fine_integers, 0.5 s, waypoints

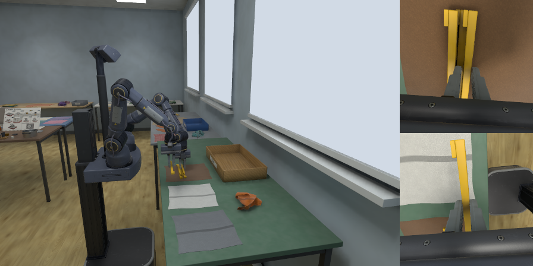R 373 -326 168, 0 0 -100, -100 1 0, 11. L 463 -41 35, 0 1 -100, 100 2 0, 16. Base. Camera 312 -1622 688, 17 95 -25, 99 -17 0
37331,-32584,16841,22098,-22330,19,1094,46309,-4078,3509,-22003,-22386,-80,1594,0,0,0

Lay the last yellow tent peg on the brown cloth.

42177,-19896,12181,22269,-22103,-24,0,43721,3259,8669,-21994,-22367,16,2195,-1,-6,-2
